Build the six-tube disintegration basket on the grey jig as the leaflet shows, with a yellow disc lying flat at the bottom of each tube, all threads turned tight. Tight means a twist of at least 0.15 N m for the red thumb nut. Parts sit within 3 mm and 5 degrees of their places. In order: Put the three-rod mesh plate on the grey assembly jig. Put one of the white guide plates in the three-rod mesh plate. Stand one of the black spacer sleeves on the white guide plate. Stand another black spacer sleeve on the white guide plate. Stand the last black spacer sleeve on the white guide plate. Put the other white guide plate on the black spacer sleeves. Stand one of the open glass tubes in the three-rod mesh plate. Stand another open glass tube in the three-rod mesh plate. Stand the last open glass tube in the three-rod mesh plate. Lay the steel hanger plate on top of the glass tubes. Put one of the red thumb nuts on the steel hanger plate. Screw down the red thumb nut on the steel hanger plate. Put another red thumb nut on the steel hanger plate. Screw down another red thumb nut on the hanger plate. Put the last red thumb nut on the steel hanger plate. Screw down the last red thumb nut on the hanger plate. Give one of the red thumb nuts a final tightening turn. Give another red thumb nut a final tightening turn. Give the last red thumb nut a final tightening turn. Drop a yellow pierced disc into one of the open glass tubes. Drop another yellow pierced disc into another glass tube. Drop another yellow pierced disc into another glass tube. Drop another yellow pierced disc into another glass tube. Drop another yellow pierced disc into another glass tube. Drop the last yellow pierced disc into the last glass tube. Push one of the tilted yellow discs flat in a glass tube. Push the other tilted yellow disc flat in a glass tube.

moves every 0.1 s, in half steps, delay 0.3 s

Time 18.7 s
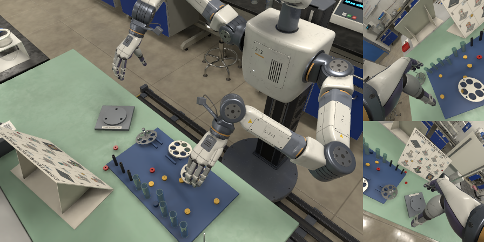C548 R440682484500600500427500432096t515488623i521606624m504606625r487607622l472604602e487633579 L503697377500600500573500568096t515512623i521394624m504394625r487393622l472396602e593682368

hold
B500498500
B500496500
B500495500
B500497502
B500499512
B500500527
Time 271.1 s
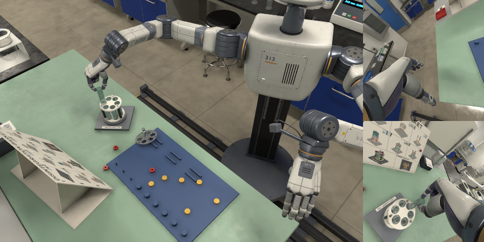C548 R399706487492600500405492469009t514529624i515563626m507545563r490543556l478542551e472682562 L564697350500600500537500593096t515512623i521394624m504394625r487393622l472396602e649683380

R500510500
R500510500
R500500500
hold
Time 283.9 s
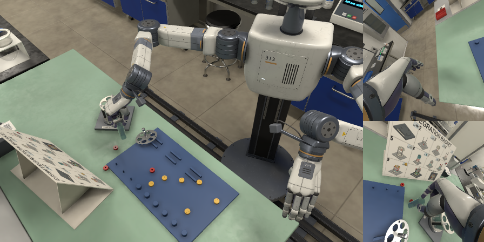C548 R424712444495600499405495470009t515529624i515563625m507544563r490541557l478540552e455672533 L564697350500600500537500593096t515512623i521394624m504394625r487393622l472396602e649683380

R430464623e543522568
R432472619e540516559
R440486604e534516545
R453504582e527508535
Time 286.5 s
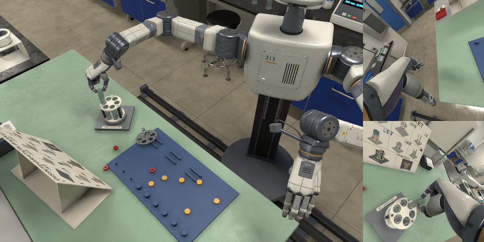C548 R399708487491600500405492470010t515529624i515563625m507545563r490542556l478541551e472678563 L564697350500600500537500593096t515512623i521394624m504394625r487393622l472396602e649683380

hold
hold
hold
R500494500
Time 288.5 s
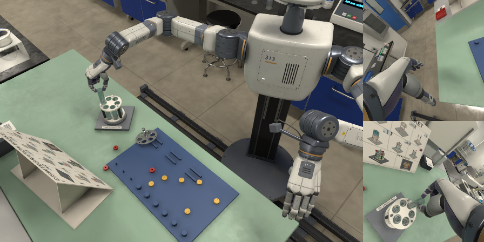C548 R399708487492600500405492469010t515529624i515563625m507545563r490542556l478541551e472678563 L564697350500600500537500593096t515512623i521394624m504394625r487393622l472396602e649683380

hold
hold
hold
hold
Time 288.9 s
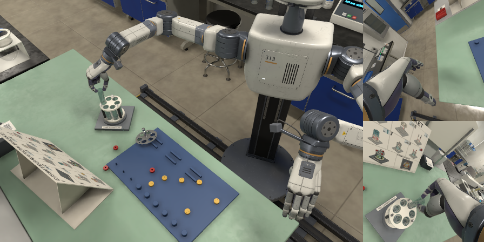C548 R399708487492600500405492470010t515529624i515563625m507545563r490542556l478541551e472678563 L564697350500600500537500593096t515512623i521394624m504394625r487393622l472396602e649683380

hold
R498494500
R500488500
R500488500
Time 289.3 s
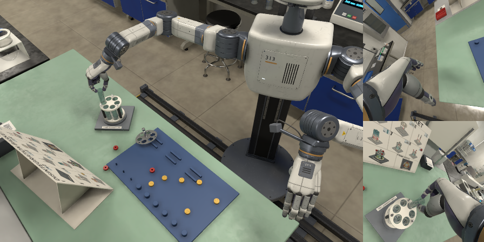C548 R399708487492600500405492470010t515529624i515563625m507545563r490542556l478541551e472678563 L564697350500600500537500593096t515512623i521394624m504394625r487393622l472396602e649683380

hold
hold
hold
hold
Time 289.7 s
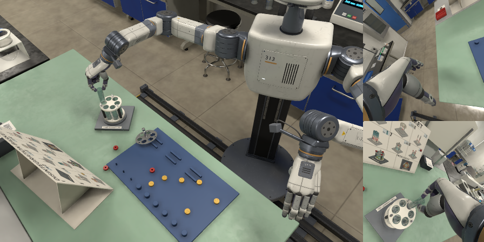C548 R399706487492600500405492470010t515529624i515563625m507545563r490542556l478541551e472678563 L564697350500600500537500593096t515512623i521394624m504394625r487393622l472396602e649683380

R498500498
hold
R498504498
R498506498
R500508500
R500508500
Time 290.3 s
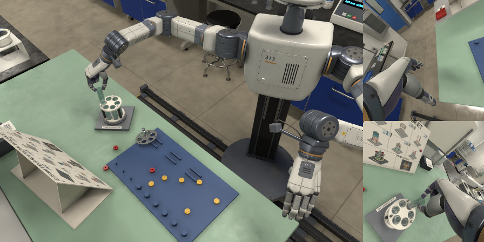C548 R399706487492600500405492469010t515529624i515563625m507545563r490542556l478541551e472678563 L564697350500600500537500593096t515512623i521394624m504394625r487393622l472396602e649683380

R500508500
R500508500
R500500500
Rt500513496r500501499
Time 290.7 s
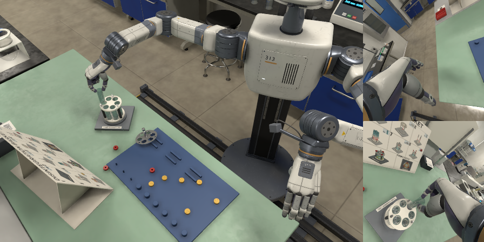C548 R399708487492600500405492470010t515529624i515563625m507545563r490542556l478541551e472677563 L564697350500600500537500593096t515512623i521394624m504394625r487393622l472396602e649683380

hold
hold
hold
hold
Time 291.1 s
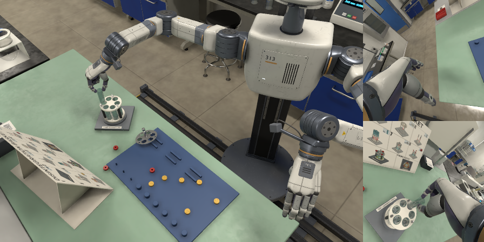C548 R399708487492600500405492470010t515529624i515563625m507545563r490542556l478541551e472677563 L564697350500600500537500593096t515512623i521394624m504394625r487393622l472396602e649683380

R500494500
R500488500
hold
hold
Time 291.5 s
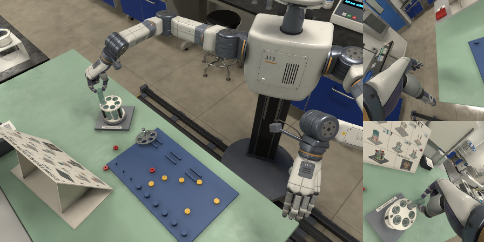C548 R399708487492600500405492470009t514529624i515563625m507545563r490543555l478541551e472677563 L564697350500600500537500593096t515512623i521394624m504394625r487393622l472396602e649683380

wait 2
R502500502
R504500504
R504504504
R502508502
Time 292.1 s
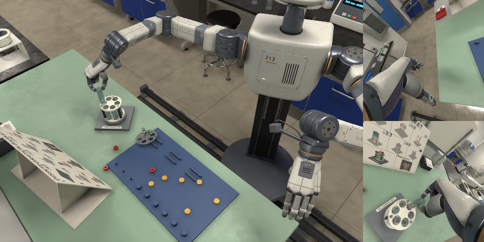C548 R399706487492600500405492470009t514529624i515563625m507545563r490543555l478541551e472677562 L564697350500600500537500593096t515512623i521394624m504394625r487393622l472396602e649683380

R500510500
R500510500
R500510500
R500500500
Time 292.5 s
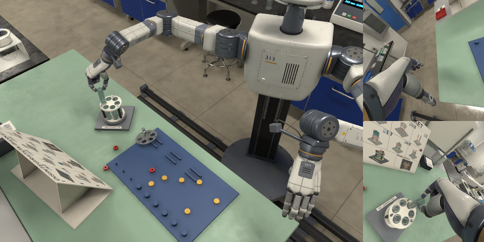C548 R400707487492600500405492470009t514529624i515563625m507545563r490543555l478541551e473677563 L564697350500600500537500593096t515512623i521394624m504394625r487393622l472396602e649683380

Rt502512497
hold
hold
hold
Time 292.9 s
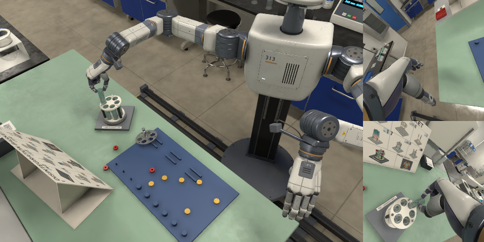C548 R400708487492600500405492470009t515530624i515563625m507545563r490543555l478541551e473677563 L564697350500600500537500593096t515512623i521394624m504394625r487393622l472396602e649683380

hold
R500498500
R500494500
R500490500
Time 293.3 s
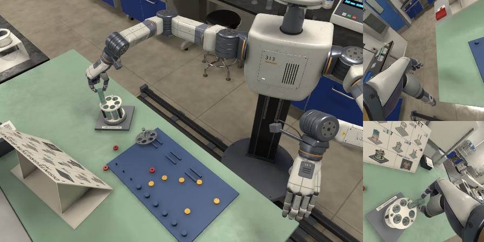C548 R400708487492600500405492470010t515529624i515563625m507545563r490543555l478541551e473677563 L564697350500600500537500593096t515512623i521394624m504394625r487393622l472396602e649683380

R500490500
hold
hold
hold
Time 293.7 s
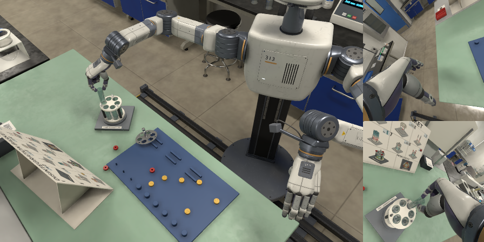C548 R399707487492600500405492470010t515529624i515563625m507545563r490543555l478541551e472677563 L564697350500600500537500593096t515512623i521394624m504394625r487393622l472396602e649683380

R500500498
R500500496502500502500
R500502496
R500506498
R500508500
R500508500
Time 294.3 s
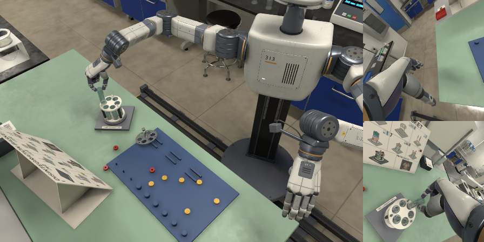C548 R399706487491600500405492470010t515529624i515563625m507545563r490543555l478541551e472677563 L564697350500600500537500593096t515512623i521394624m504394625r487393622l472396602e649683380

R500506500
R500506500
R500508500
R500500500
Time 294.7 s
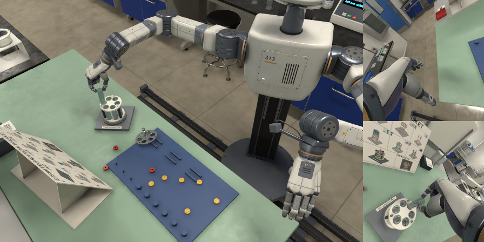C548 R399707487491600501405491469010t515529624i515563625m507545563r490543555l478541551e472677563 L564697350500600500537500593096t515512623i521394624m504394625r487393622l472396602e649683380

hold
hold
hold
hold
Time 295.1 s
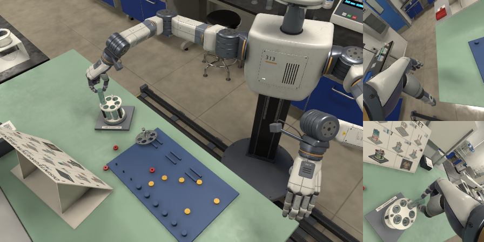C548 R400708487491600501405491470010t515529624i515563625m507545563r490543555l478541551e472677563 L564697350500600500537500593096t515512623i521394624m504394625r487393622l472396602e649683380

hold
R500494500
R500488500
hold
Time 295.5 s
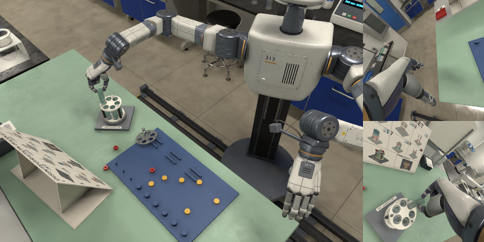C548 R399708487491600501405491469010t515529624i515563625m507545563r490543555l478541551e472677563 L564697350500600500537500593096t515512623i521394624m504394625r487393622l472396602e649683380

hold
hold
hold
R498500502498500498500t500513497
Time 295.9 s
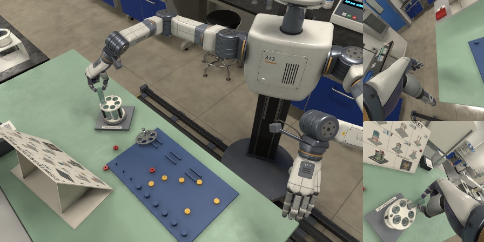C548 R399706487491600500405491469010t515529624i515563625m507545563r490543555l478541551e472677563 L564697350500600500537500593096t515512623i521394624m504394625r487393622l472396602e649683380

R498500504
R498504504
R500508502
R500510500
R500510500
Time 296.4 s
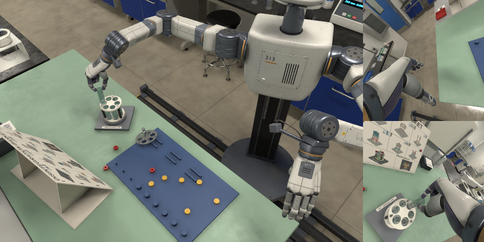C548 R399706487492600500405492470010t515529624i515563625m507545563r490543555l478541551e472677563 L564697350500600500537500593096t515512623i521394624m504394625r487393622l472396602e649683380

R500510500
R500510502
R500498500
R498498500
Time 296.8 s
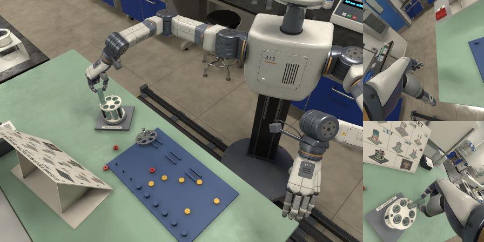C548 R399708487492600500405492469010t515529624i515563625m507545563r490543555l478541551e473677563 L564697350500600500537500593096t515512623i521394624m504394625r487393622l472396602e649683380

hold
hold
hold
hold
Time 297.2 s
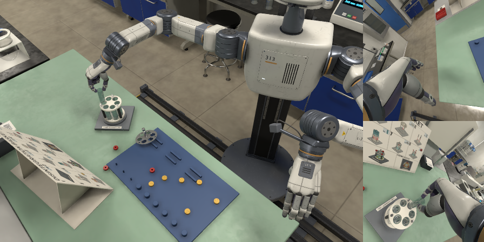C548 R399708487492600500405492470010t515529624i515563625m507545563r490543555l478541551e473677563 L564697350500600500537500593096t515512623i521394624m504394625r487393622l472396602e649683380

hold
R500494500
R500488500
hold
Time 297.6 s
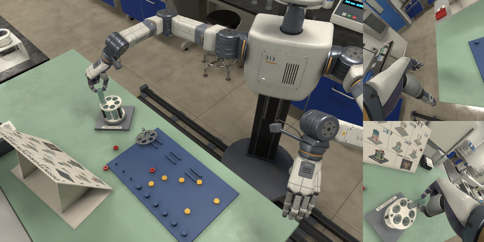C548 R399708487492600500405492470010t515529624i515563625m507545563r490543555l478541551e473677563 L564697350500600500537500593096t515512623i521394624m504394625r487393622l472396602e649683380

R500496500
hold
hold
R502500500
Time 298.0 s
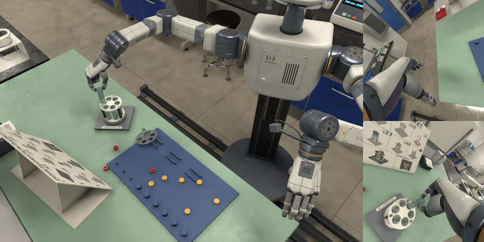C548 R399706487492600500405492470010t515529624i515563625m507545563r490543555l478541551e472676563 L564697350500600500537500593096t515512623i521394624m504394625r487393622l472396602e649683380

R504500498
R504502498
R502506498
R500510500
R500510500
R500510500
R500510500
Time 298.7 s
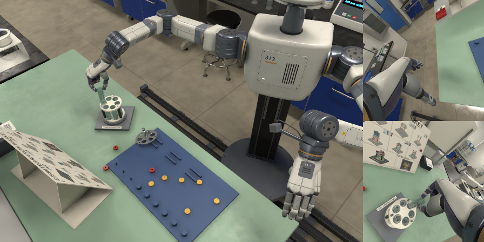C548 R400707487492600500405492470010t515529624i515563625m507545563r490543555l478541551e473676563 L564697350500600500537500593096t515512623i521394624m504394625r487393622l472396602e649683380

R500498500
hold
hold
hold
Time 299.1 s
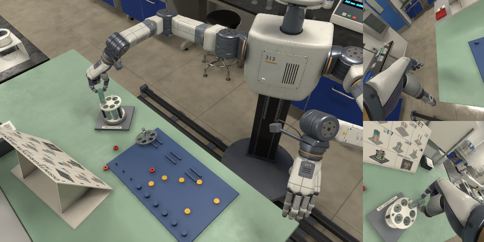C548 R400708487491600499405492470010t515529624i515563625m507545563r490543555l478541551e473676563 L564697350500600500537500593096t515512623i521394624m504394625r487393622l472396602e649683380

hold
hold
R500496500
R500490500t502513496
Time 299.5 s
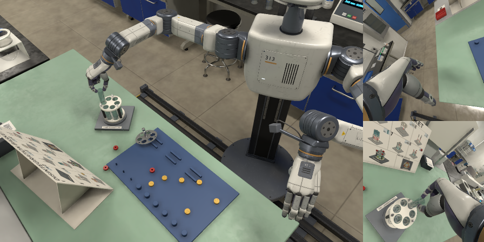C548 R400708487492600500405492470010t515529624i515563625m507545563r490543555l478541551e473676563 L564697350500600500537500593096t515512623i521394624m504394625r487393622l472396602e649683380

R500490500
hold
hold
hold
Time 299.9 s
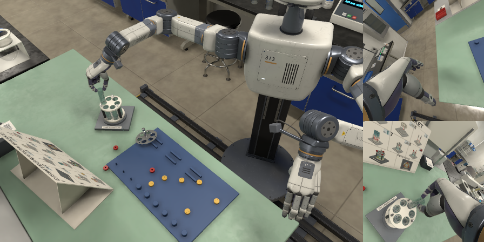C548 R400707487492600500405492469010t515529624i515563625m507545563r490543555l478541551e473676563 L564697350500600500537500593096t515512623i521394624m504394625r487393622l472396602e649683380

R498500500
R496500500
R494502500502500502500
R496506500
R498510500
R500510502
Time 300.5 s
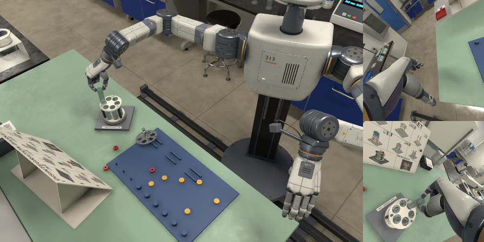C548 R399706487492600500405492469010t515529624i515563625m507545563r490543555l478541551e472676563 L564697350500600500537500593096t515512623i521394624m504394625r487393622l472396602e649683380

R500510502
R500500500
hold
hold
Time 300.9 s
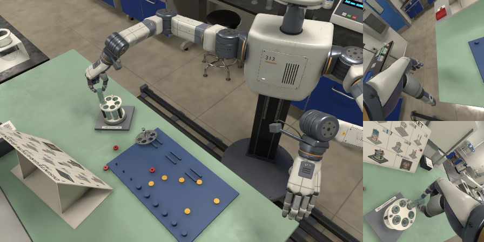C548 R399708487491600500405491469009t515529624i515563625m507545563r490543555l478541551e472676563 L564697350500600500537500593096t515512623i521394624m504394625r487393622l472396602e649683380

hold
hold
hold
R500494500
